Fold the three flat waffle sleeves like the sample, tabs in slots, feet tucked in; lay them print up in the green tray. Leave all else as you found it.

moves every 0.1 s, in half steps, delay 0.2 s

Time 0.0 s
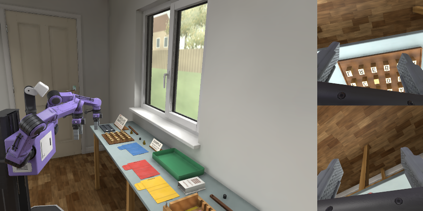C512 R370631579500600500486500599094e346585499 L371649681500600500486500599094e311575625

hold
R500498500 L500498500
R500490500e500492500 L500492500e500492500
R500480500e500480500 L500482500e500480500
R500468500e500468500 L500468500e500468500
R500458500e500456500 L498458500e500456500
R500448500e500448500 L498448500e500448500
R500438500e498442500 L500438500e498442500
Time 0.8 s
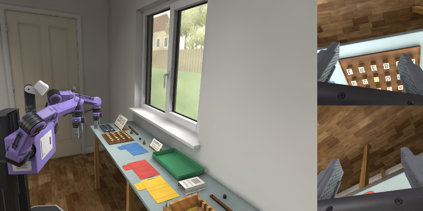C512 R370627579500600500485500599094e346581499 L371645681500600500486500599094e311571625

R498432500e496438501 L500430500e498440500
R498432500e496438501 L500430500e498440502
R500436500e498440502 L500436500e498442500
R500440500e500442500 L500440500e500442500
R500442500e500442500 L500442500e500442500
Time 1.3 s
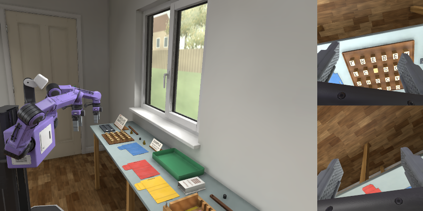C512 R370614579500600500485500599094e345569499 L371632681500600500486500599094e311560625

R500442500e500442500 L500440500e500442500
R500444500e500442500 L500442500e500442500
R500442500e500442500 L500442500e500442500
R500444500e500442500 L500444500e500442500
R500442500e500442500 L500442500e500442500
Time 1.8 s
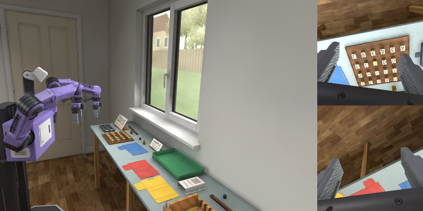C512 R370602579500600500486500599094e345558499 L371621681500600500486500599094e310548625

R500444500e500442500 L500444500e500442500
R500440500e500442500 L500442500e500442500
R500442500e500444500 L500444500e500442500
R500442500e500444500 L500442500e500444500
R500446500e500444500 L500446500e500444500
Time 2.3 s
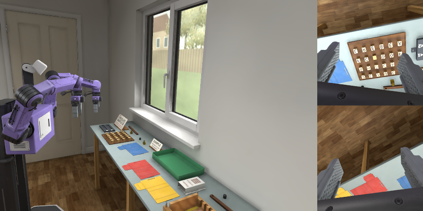C512 R370591579500600500486500599094e345546499 L371609681500600500486500599094e310537625

R500444500e500444500 L500444500e500444500
R500444500e500444500 L500444500e500444500
R500444500e500444500 L500444500e500444500
R500446500e500444500 L500446500e500444500
R500446500e500444500 L500446500e500444500
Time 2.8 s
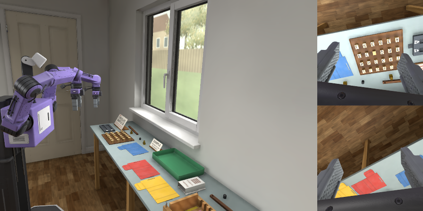C512 R370580579500600500486500599094e345535499 L371598681500600500486500599094e311526625

R500444500e500444500 L500444500e500444500
R498444500e500444500 L500442500e500444500
R498444500e500444500 L500444500e500444500
R498446500e502446498 L500446500e500444500
R500452500e504448499 L498454500e502444498
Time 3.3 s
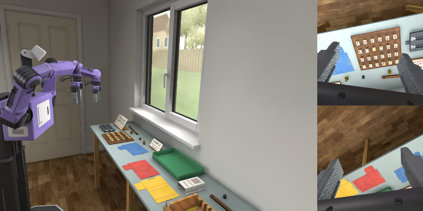C512 R370569579500600500485500599094e345524499 L371587681500600500486500599094e311515625

R500462500e507454497 L500462500e504450499
R500474500e504466499 L500474500e504464499
hold
hold
hold
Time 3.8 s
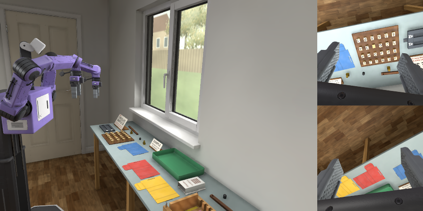C512 R370562579500600500485500599094e346516499 L371580681500600500486500599094e311506625

hold
B500500497
R500498500 B500500490
B500500478
L500498498 B500500464
R501498496 L501498496 B500500452
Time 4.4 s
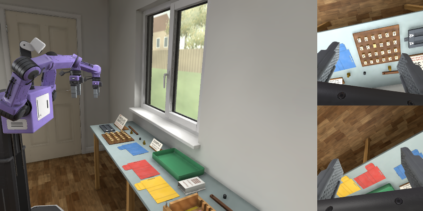C512 R370562577500600500488500599094e344516497 L373580679500600500488500599094e312506624

B500500442
L501498496 B500500434
R498500498 B500500427
R498500498 L500498498 B500500421
B500500417
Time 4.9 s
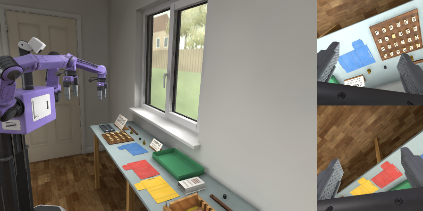C512 R368562559500600500508500600094e326516486 L392580658500600500509500600094e321506617

B500500415
B500500415
B500500416
L500500500 B500500420
B500500426
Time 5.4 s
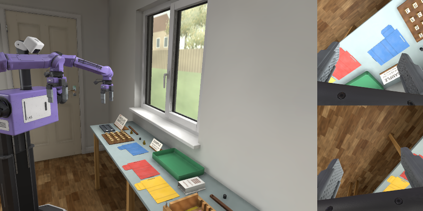C512 R358562534500600500537500593094e297516477 L410580622500600500537500593094e330506604

B500500434
L500500502 B500500442
B500500452
L499500504 B500500464
R502500502 B500500476
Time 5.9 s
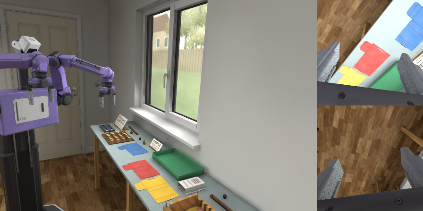C512 R346562518500600500557500582094e274516476 L416580592500600500557500582094e334506592

B500500488
R504500503 L501500504 B504500497
L501500504 B511500501
B522500501
B532500501
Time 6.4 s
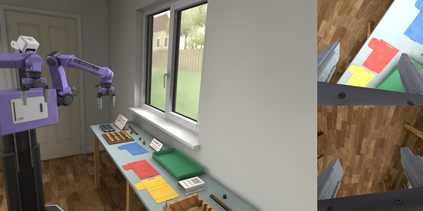C512 R344561515501600500560500580094e271516475 L417580586500600500560500580094e336506589

R507502493 B542500501
B550500500
B558500500
R502500500 B564500500
B569500501
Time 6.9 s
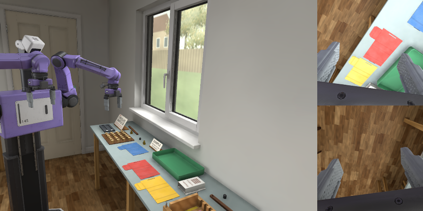C512 R362561502500600500560500580094e288516463 L435580573500600500560500580094e353506576

B572500500
B574500500
B575500500
B574500501
B572500501
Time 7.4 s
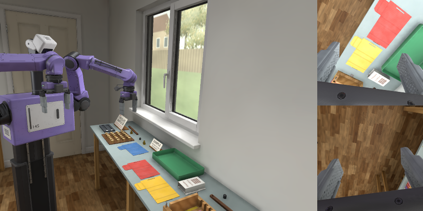C512 R391562480500600500560500580094e317516441 L464580551500600500560500580094e382506555

B568500500
B563500500
B556500500
B548500500
B539500500
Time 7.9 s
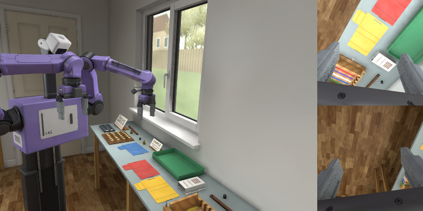C512 R418562460500600500560500580094e343516421 L490580531500600500560500580094e408506535

B530500500
B520500501
B510500501
B503500503
B500500509
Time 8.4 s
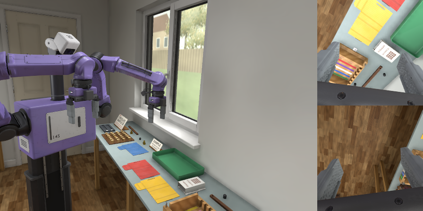C512 R429562451500600500560500580094e355516413 L502580523500600500560500580094e419506527

B499500518
B499500528
B500500537
L502500502 B501500545
R502500502 L499500504 B500500553
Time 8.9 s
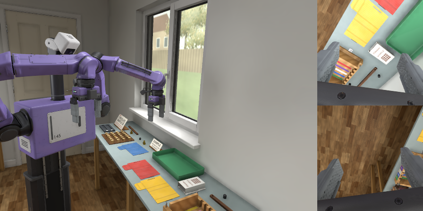C512 R432562456500600500554500584094e361516412 L500580533500600500554500584094e418506530

B500500559
B500500566
B500500572
B500500577
R502500502 L502500502 B500500581
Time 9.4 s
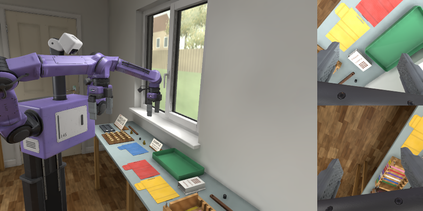C512 R443562472500600500535500594094e384516414 L493580561500600500535500594094e414506541

L500500502 B500500584
B500500588
L498500502 B500500590
B500500591
B500500590
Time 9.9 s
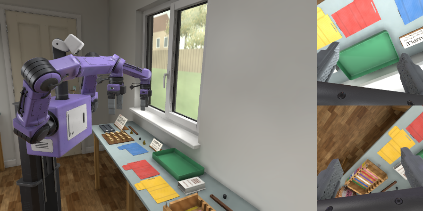C512 R453562497500600500506500600094e413516424 L474580597500600500507500600094e404506554

B500500589
B500500588
B500500586
B500500582
B500500577
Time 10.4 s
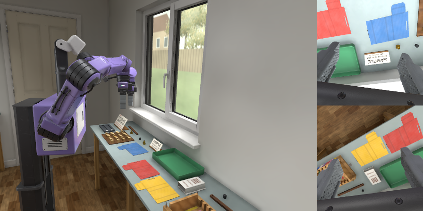C512 R454562525500600500476500597094e438516443 L444580626500600500476500597094e391506564

B500500572
B500500567
R500500498 B500500560
B500500553
R500500498 L502500498 B500500545
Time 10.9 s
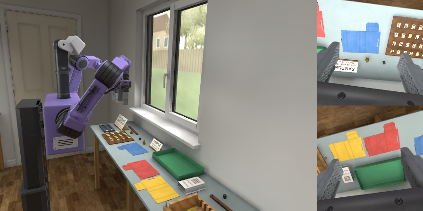C512 R449562546500600500453500588094e454516463 L415580642500600500453500588094e378506569

B500500537
B500500528
L502498498 B500500519
R501500496 B500500511
L502498498
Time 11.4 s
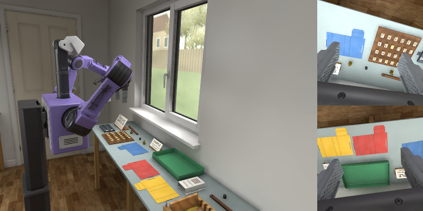C512 R445562556500600500442500582094e460516474 L399580647500600500442500582094e371506570

hold
hold
hold
hold
R509522495507500505460
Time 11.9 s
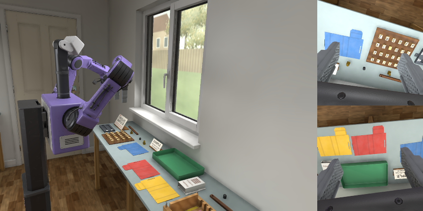C512 R445562556500600500442500581094e460516474 L399580647500600500442500581094e371506570

R522546487515500510460
R540578478522500516460
R553600470525500518478e571586422
R558612465525500518500e569600414
R560616465525500518500e561610413
R558616465523502518500e545610412
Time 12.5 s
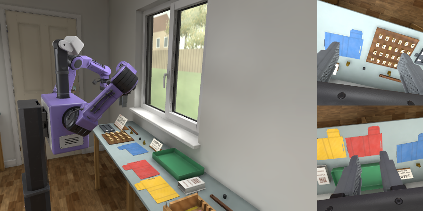C512 R451573553492599511442486580032e471527463 L399580647500600500442500581094e371506570

R558618465523502518500e532612412
R558618465524502516500e520614414
R561618463526500516500e506610416
R561616463526500516500e494604422
R561616463525500518500
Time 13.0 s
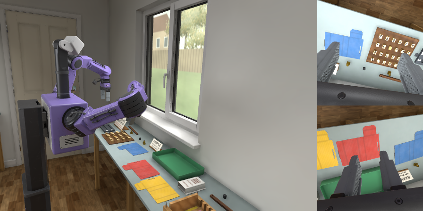C512 R463597546480594528446466577032e477550445 L399580647500600500442500581094e371506570

R561616463523500518500
R561616463524502516500
R561616463524502516500
R563616464524502516500
R563616464524500516500
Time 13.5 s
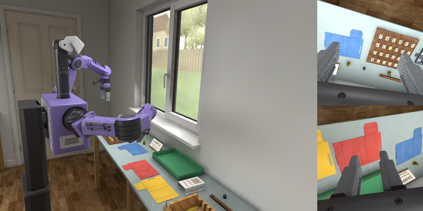C512 R475620539469585543451447569032e474566433 L399580647500600500442500581094e371506570

R561612463526500516500
R556600467526502516500
R545582473524502516500
R531552483516502511500
hold
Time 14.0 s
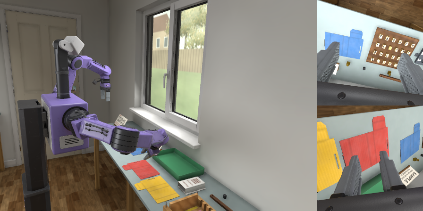C512 R487641532460572557459430559032e473573431 L399580647500600500442500581094e371506570

hold
R500502500
hold
hold
L502502500
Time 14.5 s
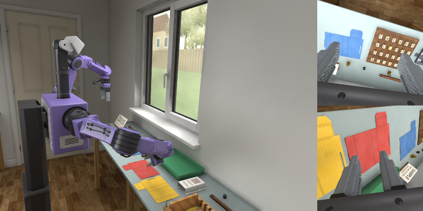C512 R490646531457567561462426555032e474574432 L399580647500600500442500581094e371506570

L508508499500502500500
L518522501500506500500
L534540501500510498500
L553562500501516496500
L572584495499522496500e525510536
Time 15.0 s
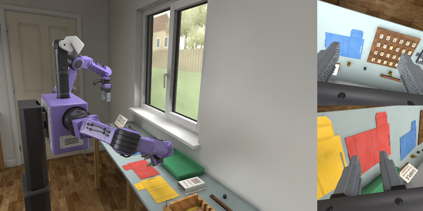C512 R490646531458567561462426555032e474574432 L401583647500600500444500583094e372506571

L585606487499526494500e531514546
L597626477499532492500e536518554
L607644465498534488500e543526558
L614660447499538484500e548534565
L619672426497538479500e552542569
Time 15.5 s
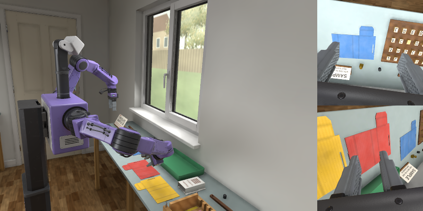C512 R490646531458567561462426555032e474574432 L417603645504600499460503591094e379509580

L621678404496540477500e553550573
L616680381494538473500e552560577
L612674360495536469500e552568581
L604662343496530465500e547578583
L597644327496524463500
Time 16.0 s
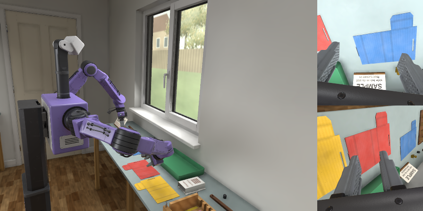C512 R490646531458567561462426555032e474574432 L440638626517598493486510599094e390520594

L588622320496518463500
L578598320496510463500
L569572327498502465500e528608577
L558548341499494469500e520614576
L547526362500486474500e511614571
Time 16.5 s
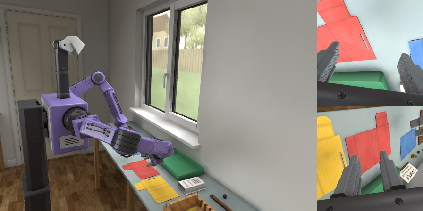C512 R490646531458567561462426555032e474574432 L457663592539591487501514599094e399538609

L535510386501478480500e504620565
L523498410504472488500e497618558
L513490435505468495500e492616549
L500486460506466503500e485614544
L489486478504466511500e482604538
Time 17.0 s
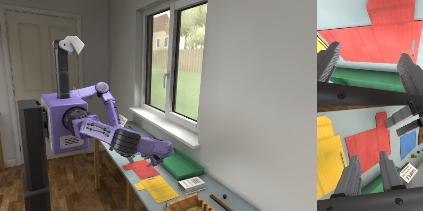C512 R490646531457567561462426555032e474574432 L464666569551586495489512599094e400560620

L479488495503466517500e477598531
L471490505503466521500e476586524
L466492513502468523500e474578520
L461494516502472525500e473574516
L461494516500476524500e473562514
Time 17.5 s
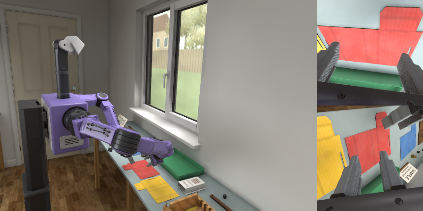C512 R490646531457567561462426555032e474574432 L461663567541591508465507594094e396579627

L463496516498480524500e476552510
L467498515499484520500e481540507
L474498510499488516500e485530506
L481498507500492510500e489522502
L489498504499494506500
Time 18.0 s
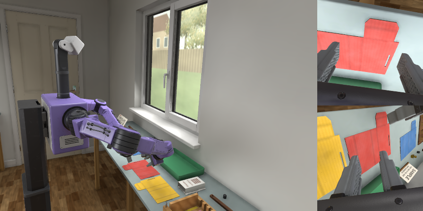C512 R490646531457567561462426555032e474574432 L454662570525596513452501588094e391589629

L494500501
hold
hold
L502506502
L505532509505500493500
L507562517511500484500
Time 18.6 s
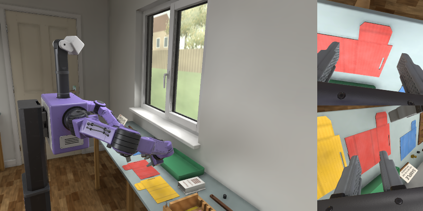C512 R490646531457567561462426555032e474573432 L452662571523597513450500587094e390591629

L507584519514500476500
L507586517517500472500
L506572511517500472500e494542487
L507552507514500474500
L504532503511498482500
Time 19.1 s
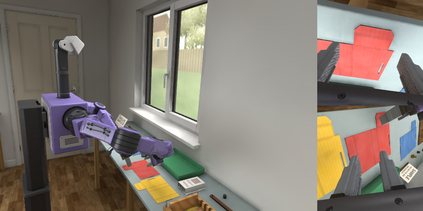C512 R490646531457567561462426555032e474573432 L454675574534592520450500586094e390597627

L504514503506498489500
hold
L500502502500500498500
hold
L500504502500500500472
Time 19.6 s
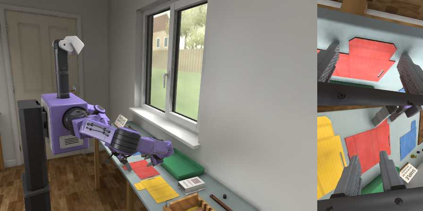C512 R490646531458567561462426555032e474574432 L455680574543587526449500586094e389600626

hold
hold
hold
L500502502
L500492502
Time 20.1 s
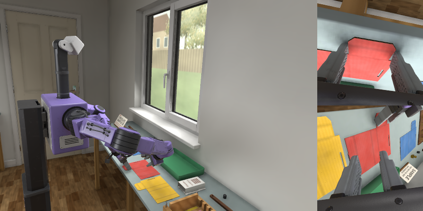C512 R490646531458567561462426555032e474574432 L454680574543586526449500586069e389600626

L498480500
L489460492
R500504502 L473446479
R497534506 L451448462500496500500
R496568510500498500500 L433458449500490500500e518484491
R496588514 L430478446500486500500e521498481
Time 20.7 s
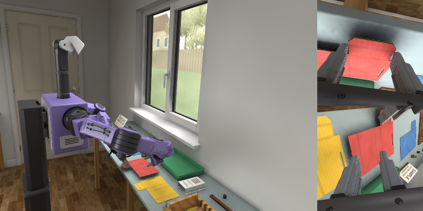C512 R490647531458567561462426555032e474574433 L451673572543587525449500586069e390596627

R498584514 L437494451500484502500e523508473
R498556510500498498500 L457504467
hold
hold
R500502500500500500500
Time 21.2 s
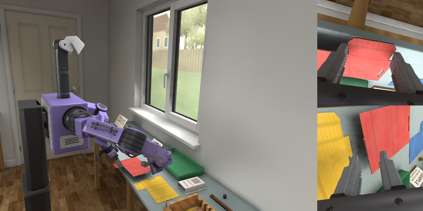C512 R489661533456567560461426554032e479577440 L440670563540587529442500581069e394596623

hold
hold
R500500500
R492510509e501510504
R481530527 L500500500502500498500
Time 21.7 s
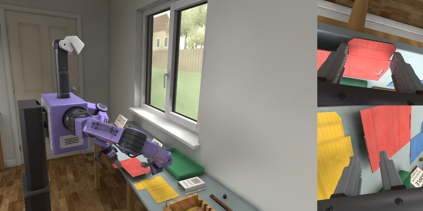C512 R489661533456567560461426554032e479577440 L440671563540587529442500581069e394596623

R471546542
R466554549 L500500500
R466552549
R466548545
R474534536
